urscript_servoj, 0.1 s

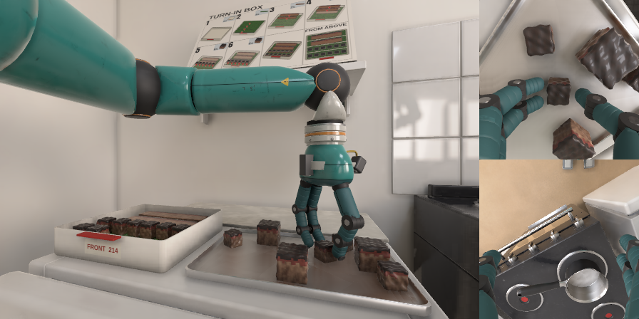R joints 133 76 -61 106 125 -115 -19, 389 -204 1168, 0 0 -100, 0 100 0, 126, tips 0 -75 146, 12 74 147, -12 74 147. L joints 97 72 -67 105 -87 88 -57, 506 232 882, 0 -1 -100, -37 -93 1, 34, tips 0 26 146, 12 -24 147, -12 -25 147. Torso joints 406. Base. Head 46 0. Camera 162 65 1007, 70 72 0, 72 -70 0
servoj([2.3250, 1.3332, -1.0597, 1.8444, 2.1884, -2.0102, -0.3365]) # right
rq_move(0) # right
set_thumb([0.000, -0.075, 0.146]) # right
set_index([0.012, 0.074, 0.147]) # right
set_middle([-0.012, 0.074, 0.147]) # right
servoj([1.6895, 1.2519, -1.1699, 1.8254, -1.5231, 1.5435, -0.9916]) # left
rq_move(187) # left
set_thumb([0.000, 0.026, 0.146]) # left
set_index([0.012, -0.024, 0.147]) # left
set_middle([-0.012, -0.025, 0.147]) # left
set_torso([0.406])
set_base([0.000, 0.000, 0.0000])
set_head([0.8008, 0.0004])

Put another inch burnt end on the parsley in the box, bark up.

servoj([1.6898, 1.2534, -1.1695, 1.8271, -1.5235, 1.5432, -0.9915]) # left
rq_move(200) # left
set_thumb([0.000, 0.020, 0.146]) # left
set_index([0.012, -0.019, 0.147]) # left
set_middle([-0.012, -0.020, 0.147]) # left
set_head([0.8008, 0.0018])
